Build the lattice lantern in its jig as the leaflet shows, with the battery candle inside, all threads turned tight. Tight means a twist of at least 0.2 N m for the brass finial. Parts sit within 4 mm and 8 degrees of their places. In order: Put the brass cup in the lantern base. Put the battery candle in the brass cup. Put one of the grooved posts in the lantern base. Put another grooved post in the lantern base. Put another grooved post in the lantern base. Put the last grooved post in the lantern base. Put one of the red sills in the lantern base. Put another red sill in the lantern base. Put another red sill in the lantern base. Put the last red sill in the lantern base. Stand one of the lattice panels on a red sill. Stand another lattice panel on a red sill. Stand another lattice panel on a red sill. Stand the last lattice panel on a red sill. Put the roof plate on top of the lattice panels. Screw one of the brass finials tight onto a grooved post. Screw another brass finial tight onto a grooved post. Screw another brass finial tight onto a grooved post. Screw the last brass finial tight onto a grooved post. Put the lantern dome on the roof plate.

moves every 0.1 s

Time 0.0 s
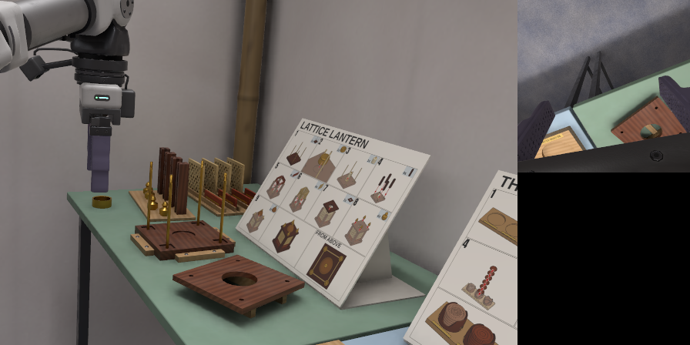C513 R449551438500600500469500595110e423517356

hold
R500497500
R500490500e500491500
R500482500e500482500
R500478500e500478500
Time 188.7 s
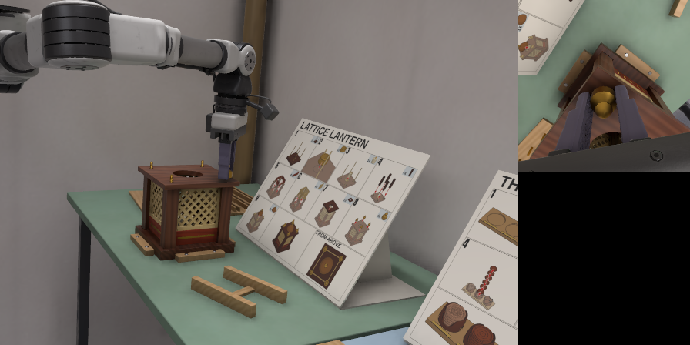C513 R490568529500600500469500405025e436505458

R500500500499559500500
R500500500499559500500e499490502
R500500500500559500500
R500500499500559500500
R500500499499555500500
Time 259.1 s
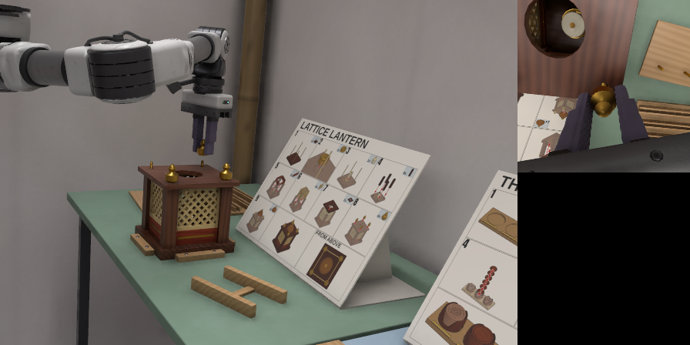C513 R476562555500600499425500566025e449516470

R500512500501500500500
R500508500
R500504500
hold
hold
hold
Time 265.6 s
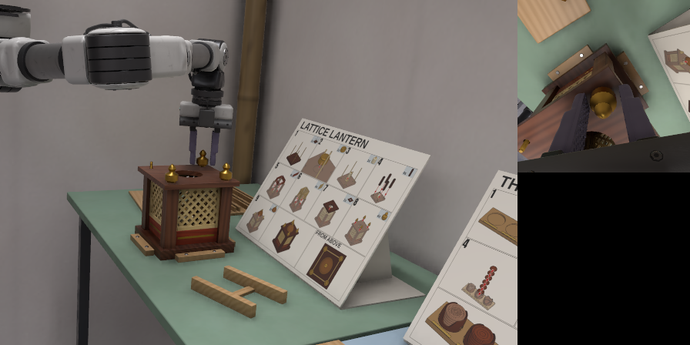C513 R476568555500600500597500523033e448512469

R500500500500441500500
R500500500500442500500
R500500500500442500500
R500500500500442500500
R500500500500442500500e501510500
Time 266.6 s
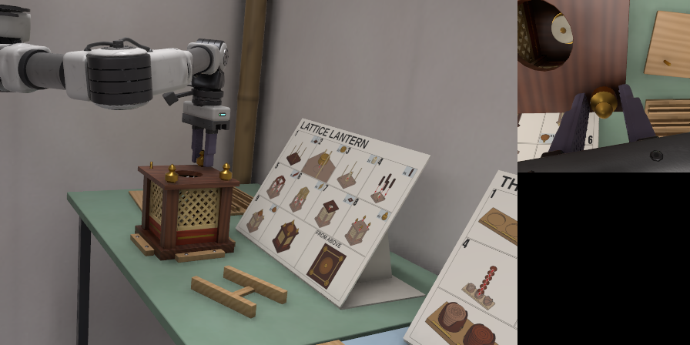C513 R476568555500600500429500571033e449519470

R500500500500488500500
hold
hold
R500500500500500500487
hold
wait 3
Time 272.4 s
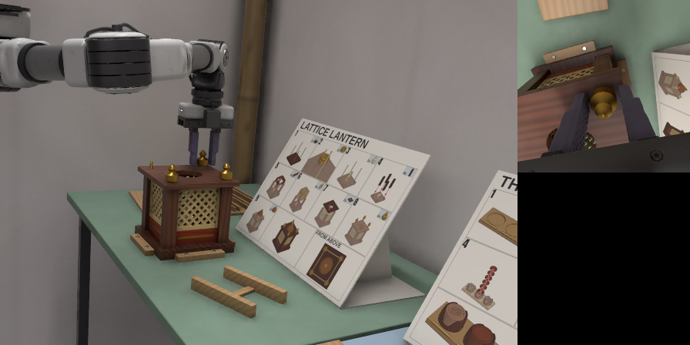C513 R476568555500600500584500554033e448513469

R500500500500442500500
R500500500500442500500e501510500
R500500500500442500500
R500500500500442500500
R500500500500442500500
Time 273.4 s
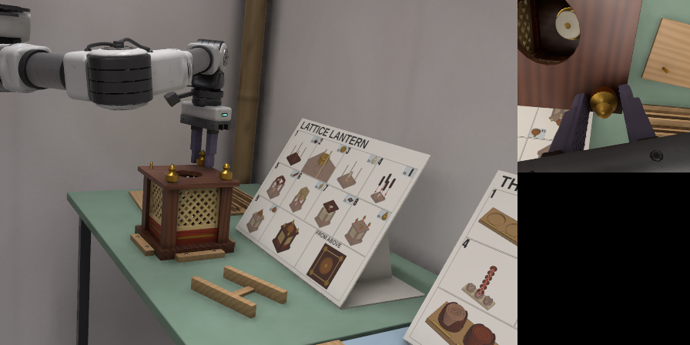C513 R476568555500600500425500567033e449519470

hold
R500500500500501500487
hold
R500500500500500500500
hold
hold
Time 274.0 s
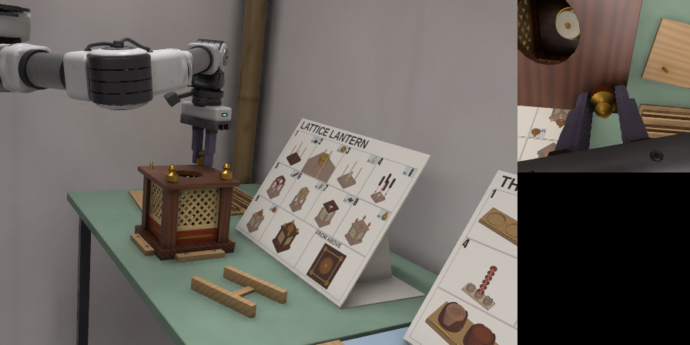C513 R476568555500600500426500567025e449519470

hold
R500500500500504500500
R500500500500524500494
R500501500500546500500e500500500
R500501499500557500500
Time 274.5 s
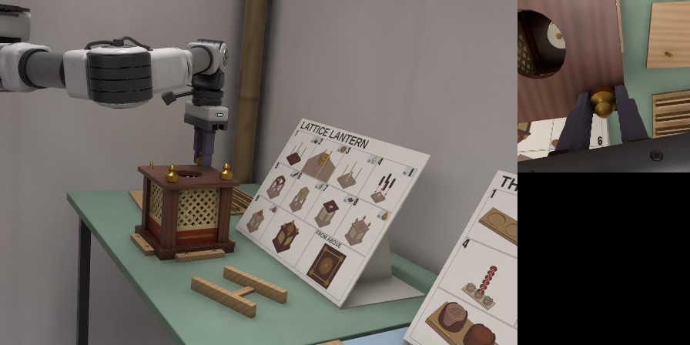C513 R476568555500600500454500589025e449518470

R500501500500558500500
R500501500500558501500
R500501500500559501500
R500501500500559500500
R500501500500559500500
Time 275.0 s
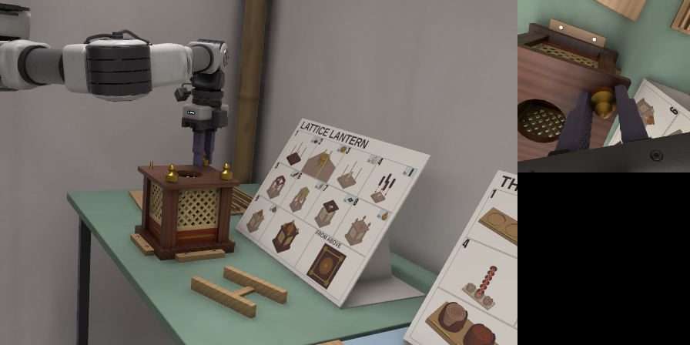C513 R476568555500600500558500581025e449515469

R500501500500558500500
R500501500500558500500
R500501500500559500500
R500501500500559500500
R500501500500558501500
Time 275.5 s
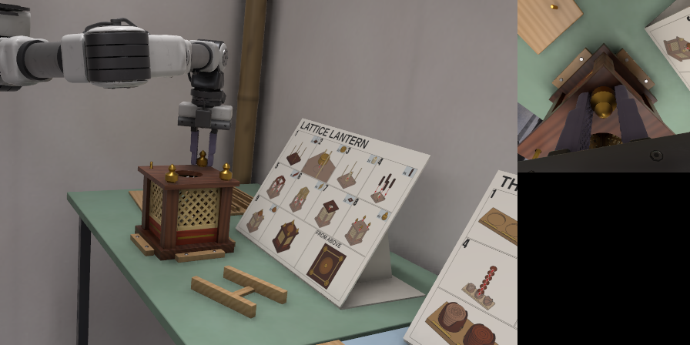C513 R476568555501600501599500485025e448511469

R500501500500558501500e500495502
R500501500499559501500
R500501500499559500500
R501501500500559500500
R501501500500559500500
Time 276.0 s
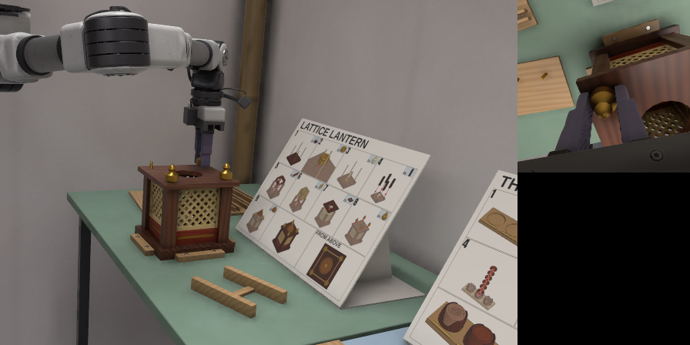C513 R476568555500600500532500405025e447506470

R501501500500558500500
R501501500500558500500
R501501500500559500500e499491502
R501501500500559500500
R500501499500559501500
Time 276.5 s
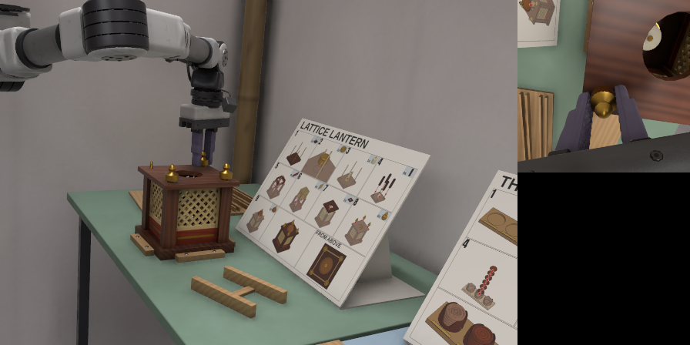C513 R476568555500600501430501429025e446500470

R500501499500554501500
R500501499499534500500
R500501499499512500500
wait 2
R500500500500500500500
hold
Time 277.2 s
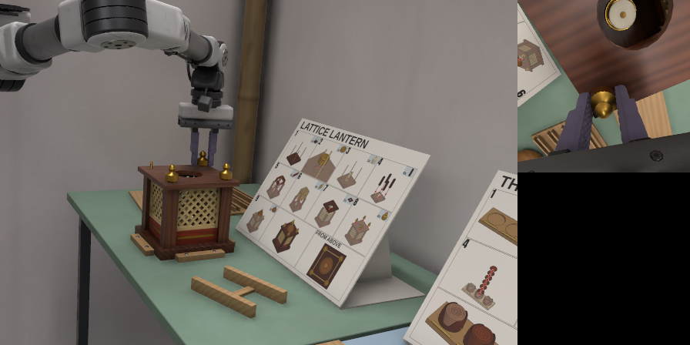C513 R476568555501600501403501474025e446496471

hold
hold
R500500499500499500510
R500501499500499500508
R500501499500498500500
R500501499500494501500
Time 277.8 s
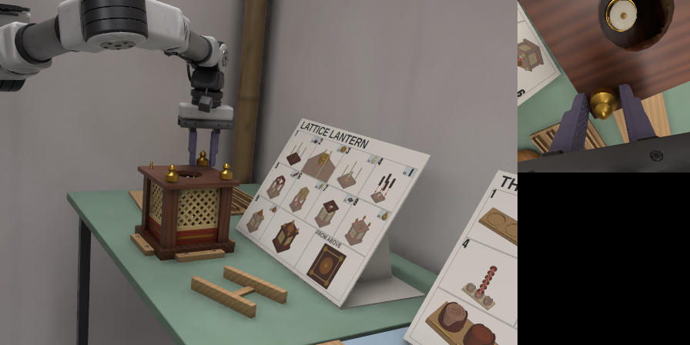C513 R476568555500600500404500471033e446496471

R500500500500475500500
R500500501500454500500
R500500500500444500500
R500500500500442500500
R500500500500441500500
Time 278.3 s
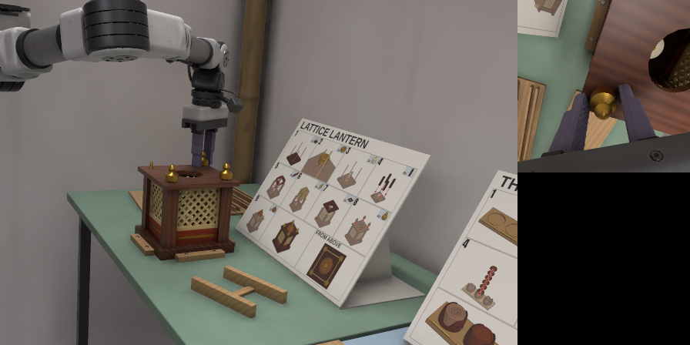C513 R476568555500600500463500407033e447501470

R500500500500441499500e502514498
R500500500501442500500
R500500500501442500500
R501500500500442500500
R500500500500442500500
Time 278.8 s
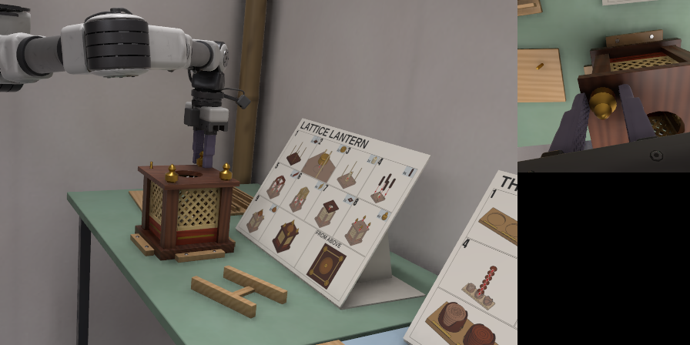C513 R476568555500600500557500418033e448507470

R500500500500442500500
R500500500500442500500
R500500501501441500500
R500500500501441500500e501513499
R500500499500442500500
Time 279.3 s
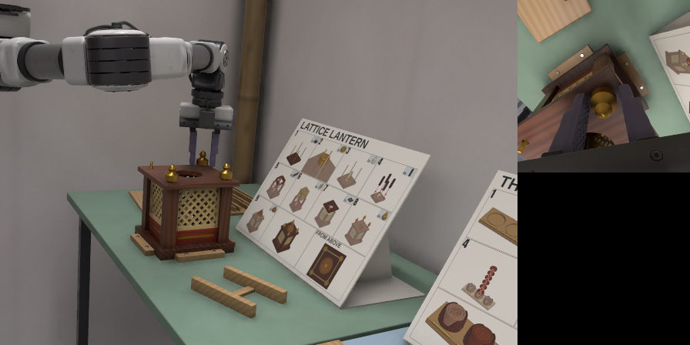C513 R476568555500600500597500524033e448512469

R500500500500442500500
R500500500500442499500
R500500500500442500500
R500500500500442500500
R500500501500442500500
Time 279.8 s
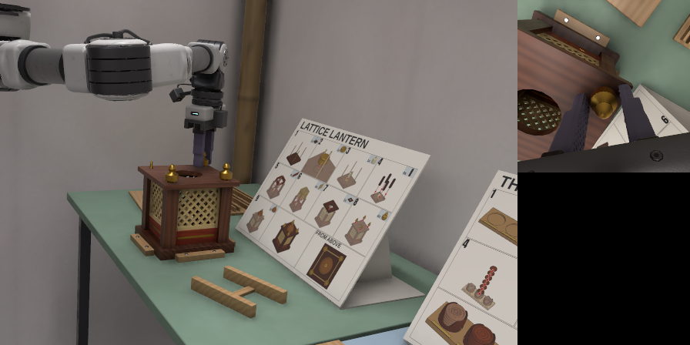C513 R476568555500600500524500597033e449516469

R500500500500442500500
R500500500500441500500e501508501
R500500500500441500500
R500500500500446500500
R500500500500466500500
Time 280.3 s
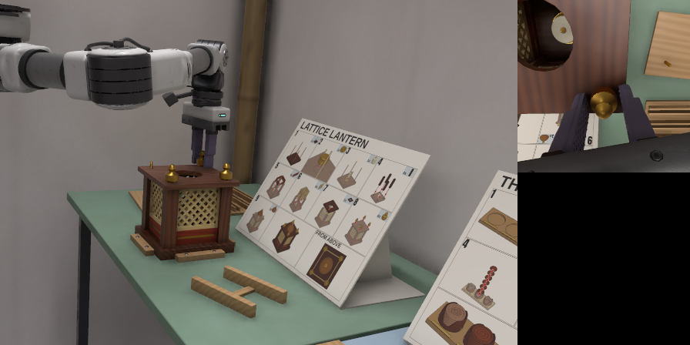C513 R476568555500600500429500570033e449519470

hold
hold
hold
R500500500500500500487
hold
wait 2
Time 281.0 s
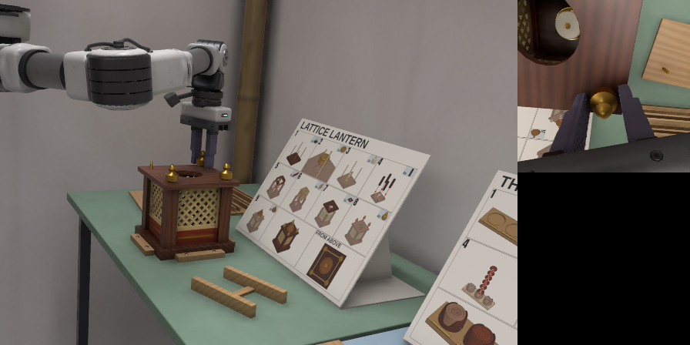C513 R476568555500600500426500567025e449519470

hold
hold
R500500500500513500494
R500500500500537500500
R500500500500553500500
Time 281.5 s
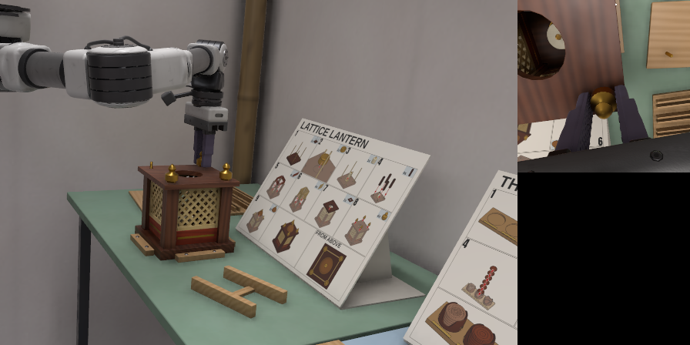C513 R476568555500600500454500589025e449518470

R500500500500557500500e500499500
R500500500500558500500
R500500500500559500500
R500500500500559500500
R500501500500558500500
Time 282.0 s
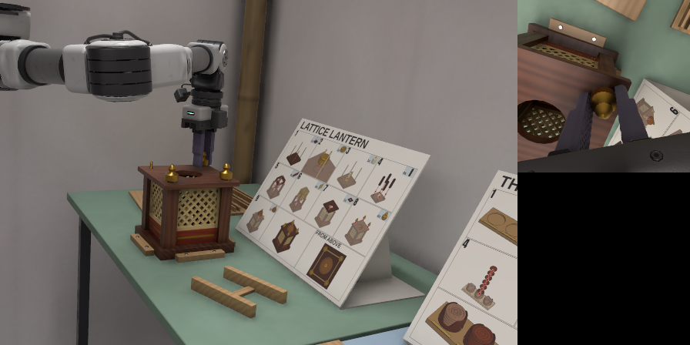C513 R476568555500600500558500581025e449516469

R500501500500558501500
R500501500500559501500
R500501500500559500500
R500501500499558500500
R500501500499558500500
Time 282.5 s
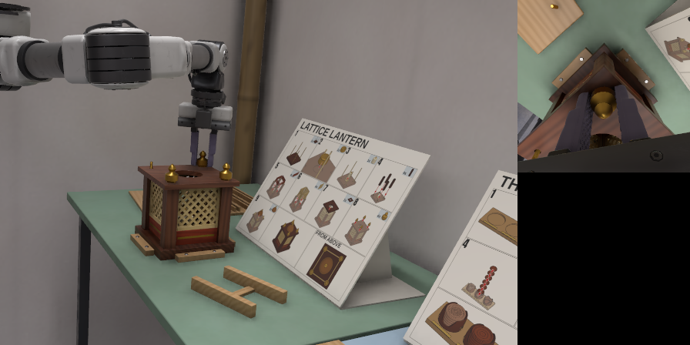C513 R476568555500600500599500486025e448512469

R500501500500559500500
R500501500500559500500
R500501500500559500500
R500501500500558500500
R500501500500558500500
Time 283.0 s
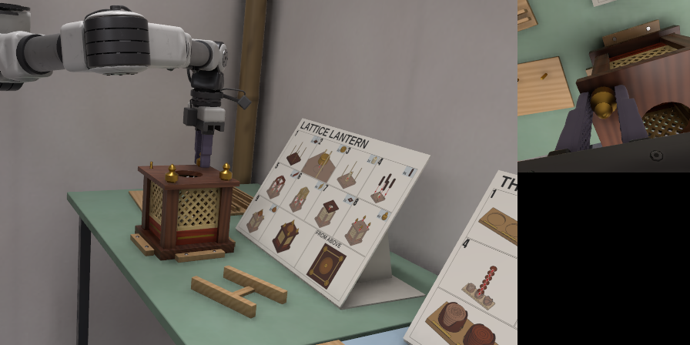C513 R476568555500600500542500409025e447506469

R500501500500559501500e499493501
R500501500500559501500
R500501500500558500500
R500501500500558500500
R500501500500559500500
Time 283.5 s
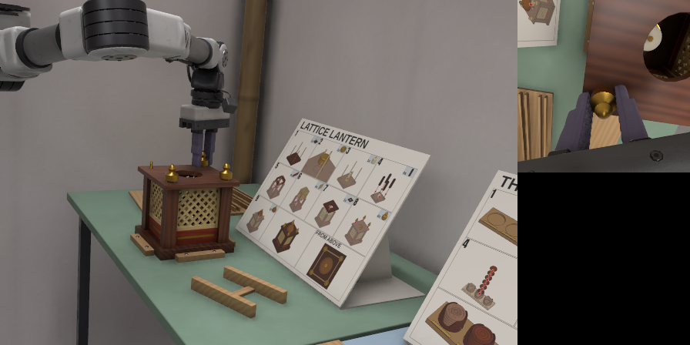C513 R476568555500600501430501428025e447501470

R500501499499559501500
R500501499500545501500e499493503
R500501499500522500500
hold
hold
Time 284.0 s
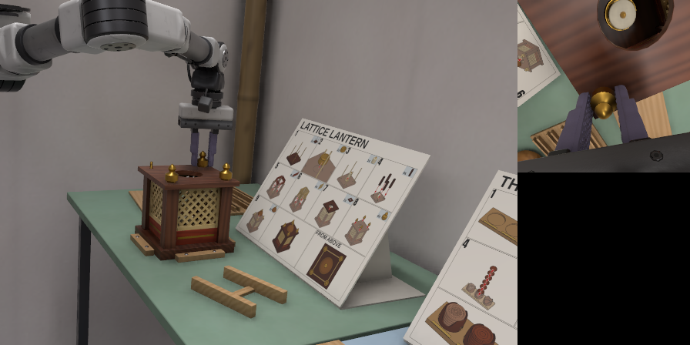C513 R476568555500600501404500474025e446497471

R500500500500500500500
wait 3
R500500499500499500510
R500501499500498500508
hold
R500501499499495500500
R500501499500475500500
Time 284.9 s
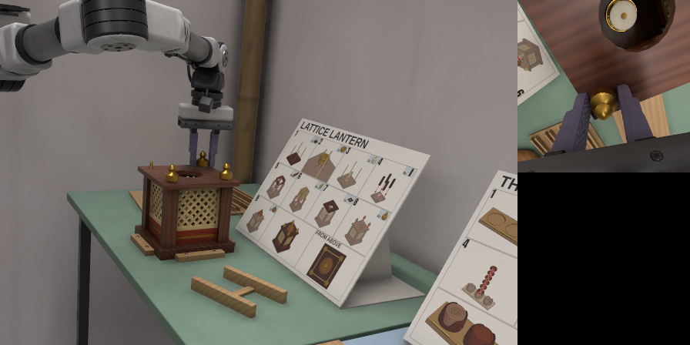C513 R476569555500600500405500470033e446497471

R500500500500454500500
R500500500500444500500
R501500501500442500500
R501500501500442500500
R500499500501442500500e502513499
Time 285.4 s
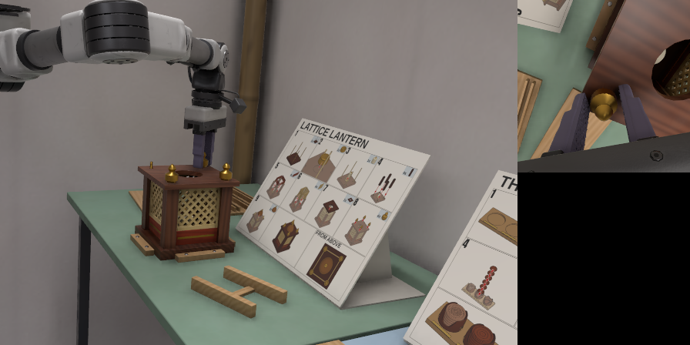C513 R476569555500600500473500404033e447502470

R500500500501442500500
R500500500500443499500
R500500500500443499500
R500500500500442500500e502512500
R500500500500442500500
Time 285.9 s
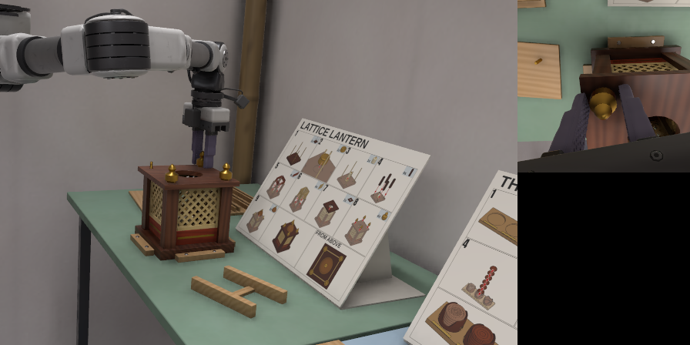C513 R476568555500600500572500431033e448509469

R500500500500442500500
R500500500500443500500
R500500500500443500500
R500500500500442500500
R500500500500442500500
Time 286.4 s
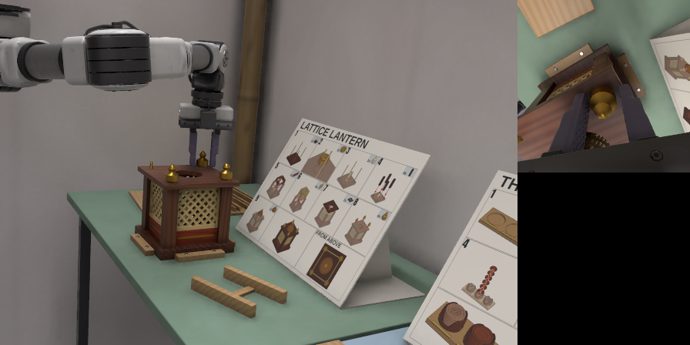C513 R476568555500600500595500531033e448513469

R500500500500442500500e501509500
R500500500500442500500
R500500500500443500500
R500500500500443500500
R500500500500442500500
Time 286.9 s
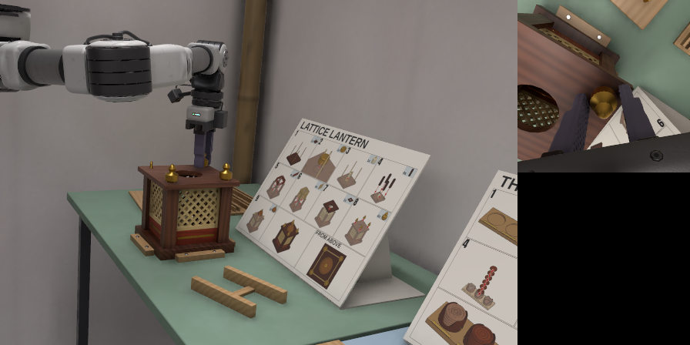C513 R476568555500600500528500596033e449516469

R500500500500442500500
R500500500500442500500e501508501
R500500500500446500500
R500501500500467500500
R500500500500488500500
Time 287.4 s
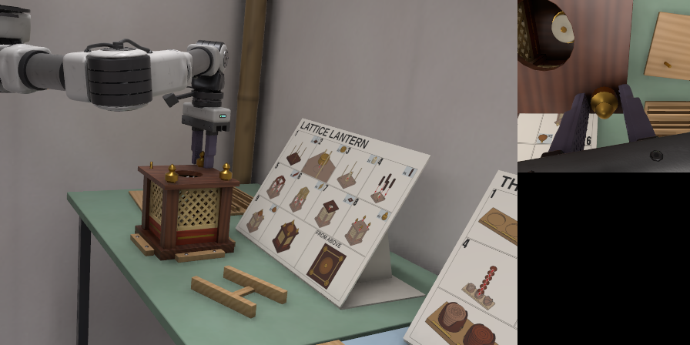C513 R476569555500600500431500572033e449519469

hold
R500500500
R500500500500501500487
hold
R500500500
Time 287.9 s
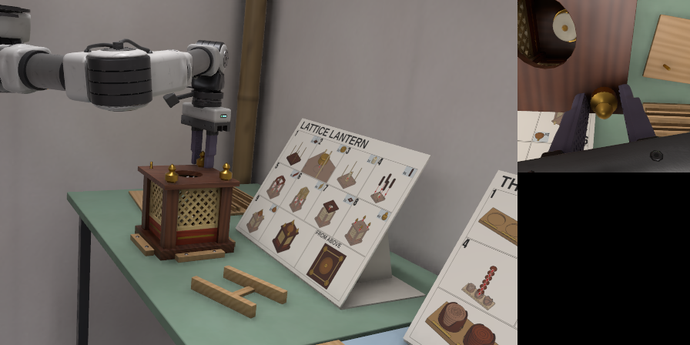C513 R476568555500600501430500571027e449519469

hold
hold
hold
R500500500500504500494
R500500500499524500500
R500501500499546500500
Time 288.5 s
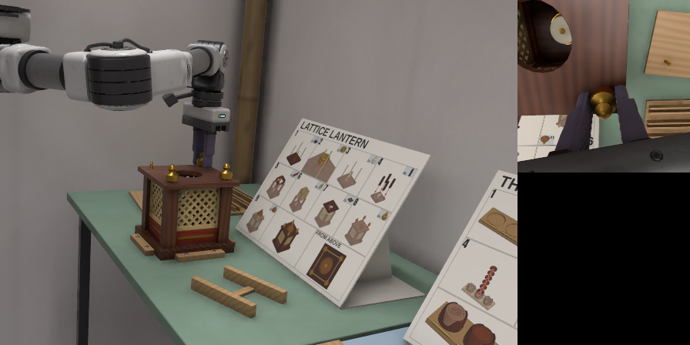C513 R476568555500600500441500581025e449519470

R500501500500556500500
R500501500500558500500
R500501500500558500500e500496501
R500501500500558500500
R500501500500558500500
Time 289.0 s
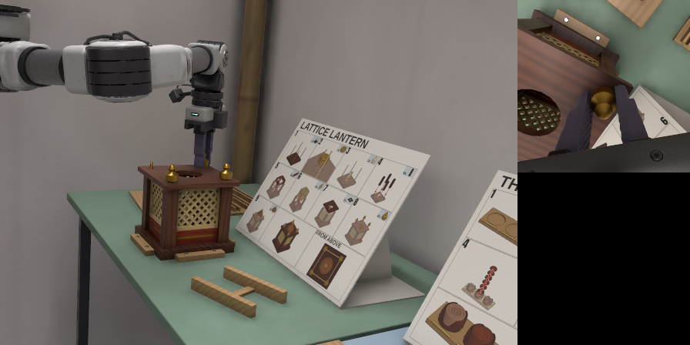C513 R476568555500600500543500590025e449516469

R500501500500558500500
R500501500500559500500
R500501500500559501500e500495501
R500501500500558501500
R500501500500558500500
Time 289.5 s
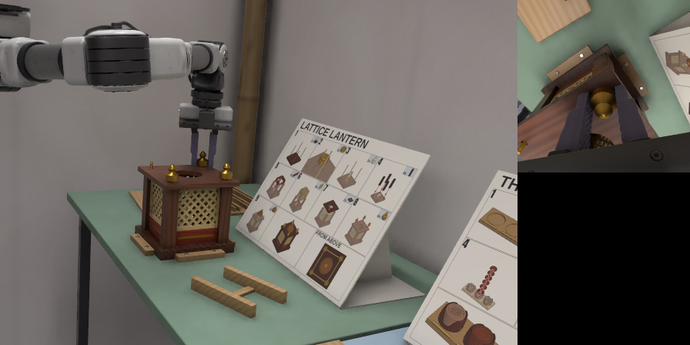C513 R476569555500600500600500503025e448512469

R500501500500558500500
R500501500500556500500e500495502
R500501500500545501500
R500501500500533501500
R500501500500527500500
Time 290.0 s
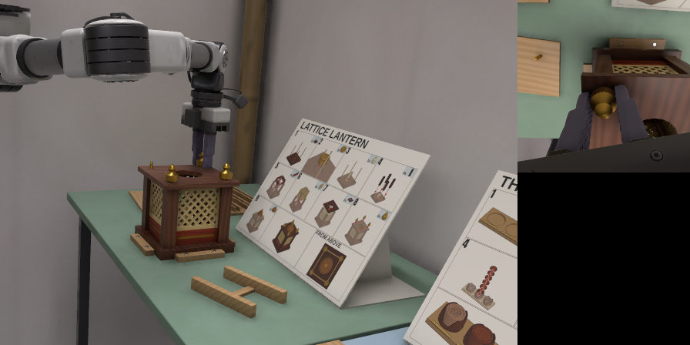C513 R476569555500600500565500424025e448509469

R500501500500526500500
R501501500500526500500
R501501500500526500500
R501501500500526500500
R500501500500526500500
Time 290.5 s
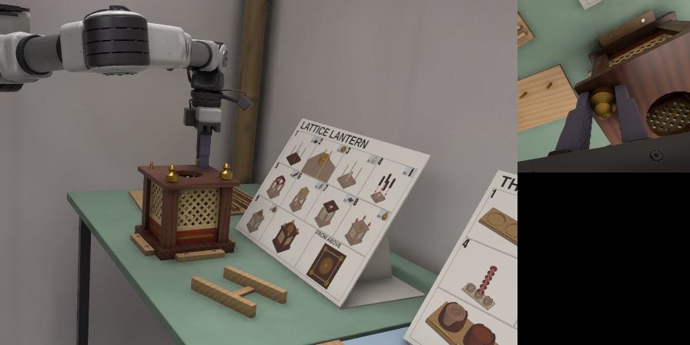C513 R476569555500600501521500402025e447506469

R500501500500526501500
R500501500500526501500
R501501500500526500500
R501501500499526500500
R501501500499526500500
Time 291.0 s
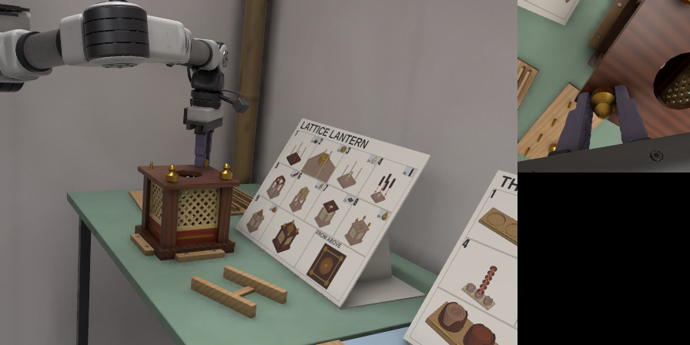C513 R476569555500600500472500404025e447503470

R500500500500526500500e500498501
R500500500500491500500
hold
hold
hold
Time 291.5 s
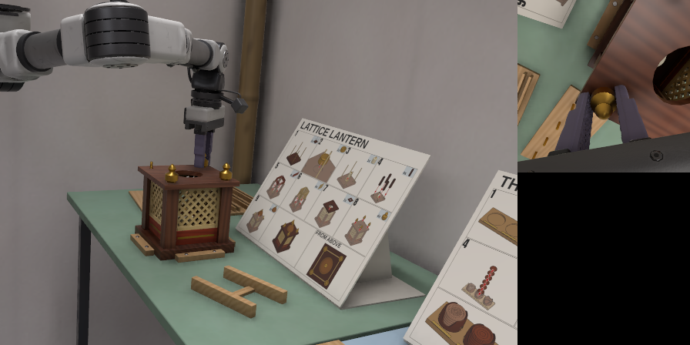C513 R476569555500600500470500405025e447503470

hold
R500500500500504500500
R500500500500508500500
hold
R500500500500503500500
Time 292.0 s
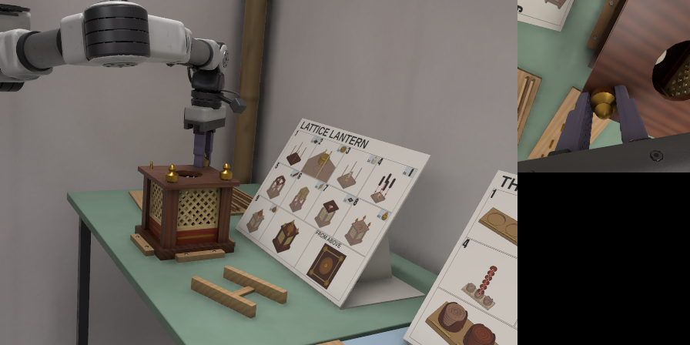C513 R476569555500600500464500407025e447503470

hold
hold
R500500500500501500517
hold
hold
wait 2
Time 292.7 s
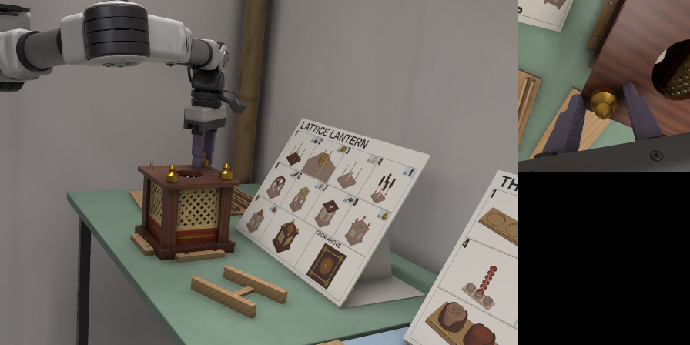C513 R476569555500600500463500407042e447503470

hold
R500494500
R500483500
R499472501500499500500
R498464504500497500500
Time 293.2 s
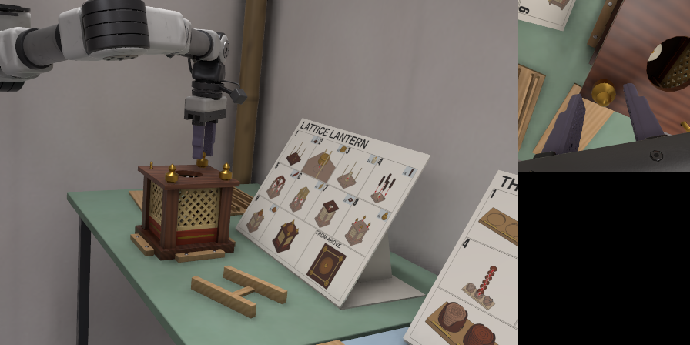C513 R476564555500600500463500407042e446500470

R493468513500491500500
R483483526500482500500
R477500535500476500500
R476515538500474500500
R476523537500475500500
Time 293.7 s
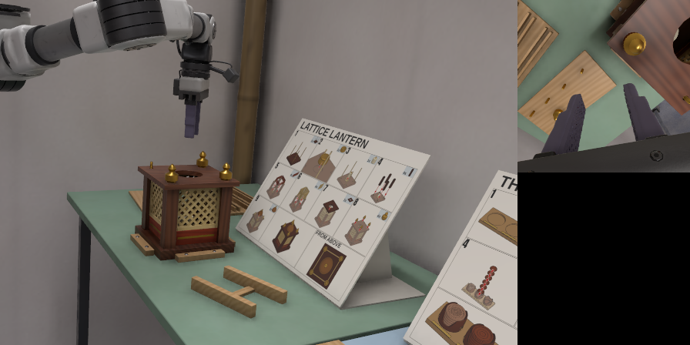C513 R466556569500600500496500400042e452497480

R476525537500475500500
R476525537500475500500
R476525537500475500500
R476525536501475500500
R476525536501475501500
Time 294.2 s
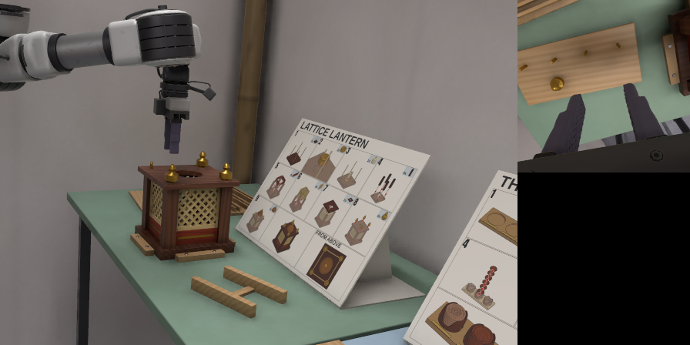C513 R453570589500600500543500410042e462504500

R477526536500475500500
R477527535500476500500e510519543
R480530531501479500500
R484534525501483500500
R489532516500488500500
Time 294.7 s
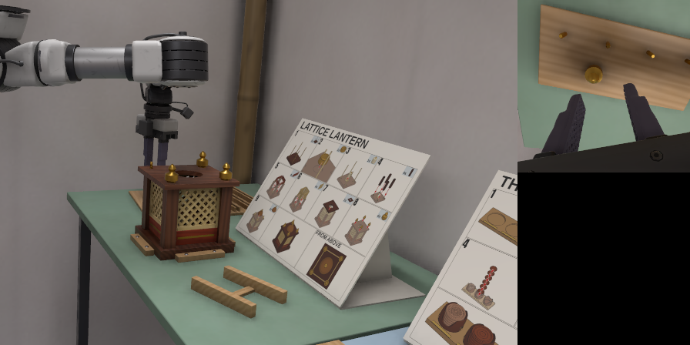C513 R441586606500600500576500435042e466514521

R494526508500494500500
R498516503
R500506501501500500500
R500501500
hold
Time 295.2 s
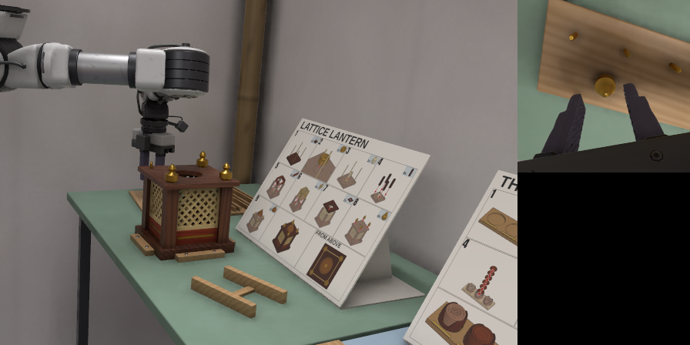C513 R440594608500600500579500439042e466518524

hold
R499511498
R499521497
R499524498
R500520499
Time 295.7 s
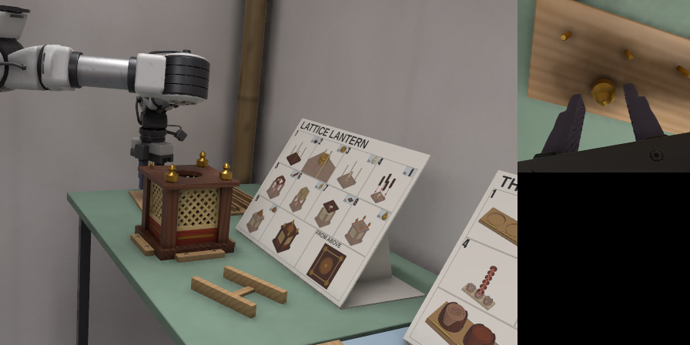C513 R440601607500600500579500439042e467521524

R500512500
R500504500
hold
hold
R500500500500500500478
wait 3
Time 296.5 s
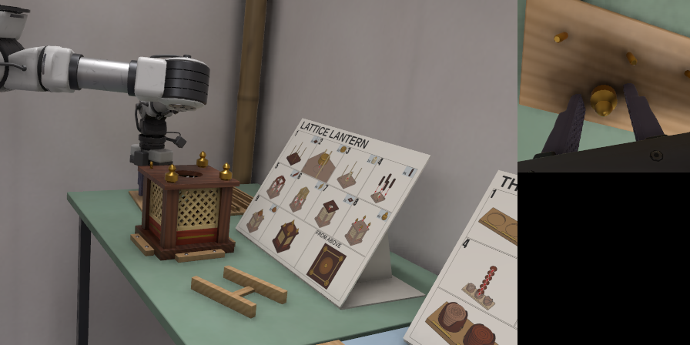C513 R440604607500600500579500439042e466523525

hold
hold
hold
hold
R501494499500498500494
R501484496500494500500
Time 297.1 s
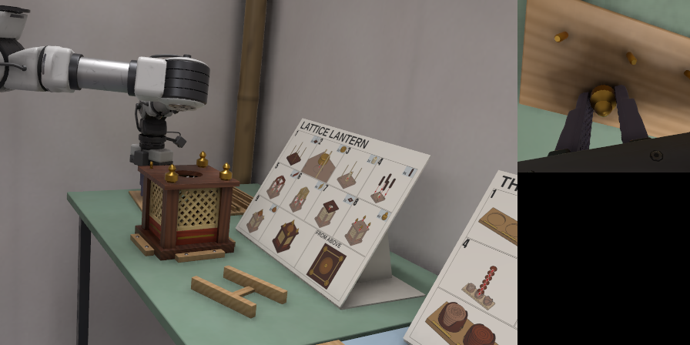C513 R440603607500600500580500440025e466523524

R502474489500485500500
R503468480500473500500
R504468473500465500500e496482470
R504472471500461501500
R505476471500460501500
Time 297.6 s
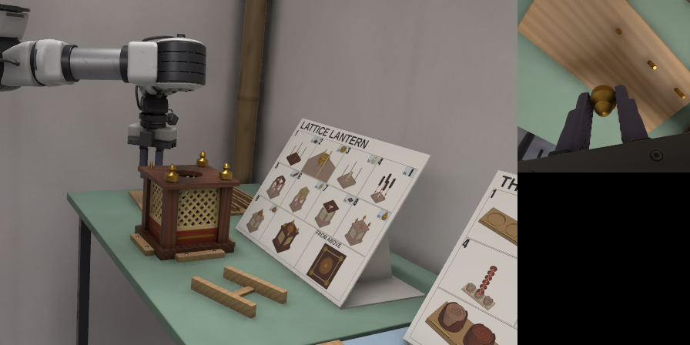C513 R441588596500600500599500487025e465513511

R505478471500459500500
R504478470500459500500
R504478470500459500500
R505478470500459500500
R505478471500459500500e486498467
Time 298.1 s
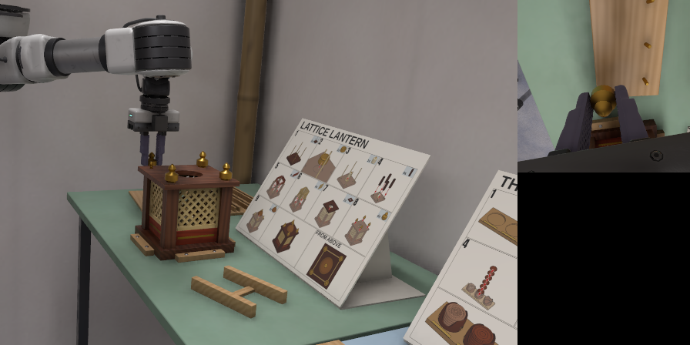C513 R444575580500600501580500560025e460507492

R505478471499459500500
R504478471499459500500
R504478471500460500500
R504478470500460500500
R505478470500459500500
